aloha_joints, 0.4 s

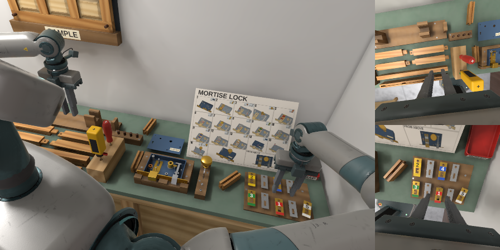R joints 107 57 -119 98 97 -75 21, 598 -411 95, -1 0 -100, 28 -96 0, 49. L joints 129 73 -116 129 -74 92 70, 426 384 232, -1 0 -100, 28 -96 0, 24. Torso joints 689. Base. Camera -41 -332 805, 69 34 -64, 47 -88 5
[2.245, 1.266, -2.018, 2.251, -1.292, 1.608, 1.230, 0.19, 1.861, 0.998, -2.071, 1.713, 1.699, -1.307, 0.372, 0.38, 0.689, 0.000, 0.000, 0.000]

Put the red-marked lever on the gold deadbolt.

[2.245, 1.266, -2.018, 2.252, -1.291, 1.608, 1.230, 0.19, 1.782, 0.980, -2.107, 1.682, 1.648, -1.206, 0.371, 0.29, 0.689, 0.000, 0.000, 0.000]
